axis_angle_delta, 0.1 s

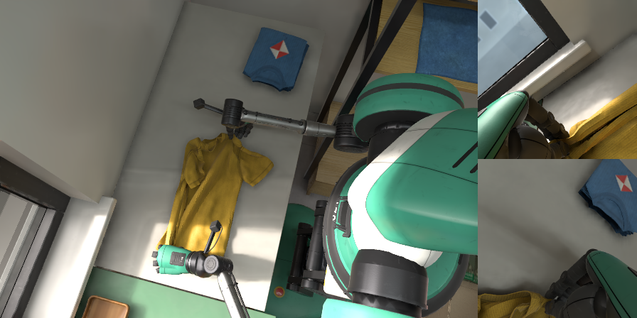R 384 -274 52, 4 34 -94, -11 -93 -34, 0, tips 15 38 125, 22 51 126, 4 49 126, -12 47 121, -28 49 109. L 485 135 28, 37 3 -93, -93 -7 -37, 0, tips 15 -38 125, 22 -52 126, 6 -51 126, -13 -47 122, -27 -49 110. Base. Camera 247 195 1199, 8 -32 -94, -97 -24 0

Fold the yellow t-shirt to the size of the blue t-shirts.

right position: -1.4 -0.1 -0.8; rotation: 0.44 -0.04 -0.90 4.8; thumb: 0.7 4.7 -3.0; index: -0.4 -2.8 -1.5; middle: 0.1 -1.5 -0.9; ring: 0.0 0.1 0.0; little: 0.0 0.1 0.0
left position: 0.0 0.0 0.0; thumb: 0.7 -4.7 -2.9; index: -0.4 3.0 -1.6; middle: -0.1 1.4 -0.8; ring: 0.0 0.0 0.0; little: -0.1 -0.1 0.0
base: 0.0 0.0 0.0
